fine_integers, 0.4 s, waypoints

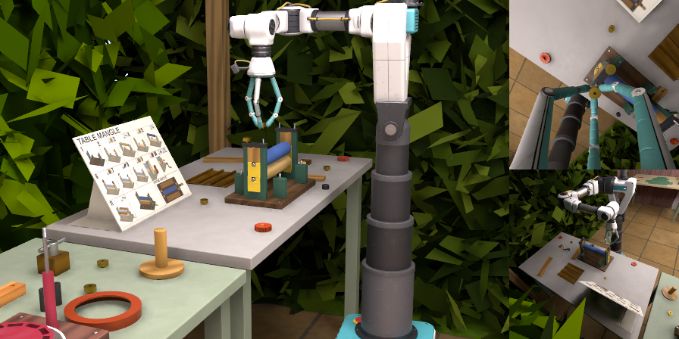R 395 44 264, 0 1 -100, 2 -100 -1, 19, tips 0 -14 199, 14 9 199, -15 9 200. Base. Camera -221 2080 634, 29 -93 -24, -95 -30 -1
39476,4447,26414,-31320,-324,20,1907,0,-1414,19904,1398,883,19891,-1477,869,19960,0,0,0

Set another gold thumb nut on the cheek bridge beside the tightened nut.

39527,5336,26353,-31399,-338,19,425,0,-492,19598,-42,167,19333,110,42,19358,-307,-796,-160
